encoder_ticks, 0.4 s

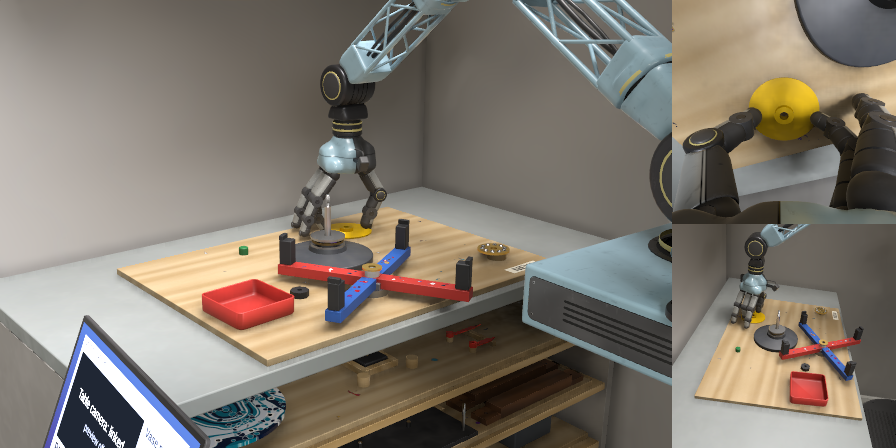R joints 4 51 6 79 -5 51 -67, 856 -3 37, -1 1 -100, 34 94 1, 67, tips 0 -43 176, 30 96 176, 0 47 178, -30 97 175. Torso joints 535. Camera -523 1038 559, 77 -57 -29, -59 -81 0
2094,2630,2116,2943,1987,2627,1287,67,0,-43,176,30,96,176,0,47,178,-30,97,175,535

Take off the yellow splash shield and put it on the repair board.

2093,2630,2116,2944,1986,2623,1288,83,0,-56,176,30,124,158,0,51,178,-30,123,158,535
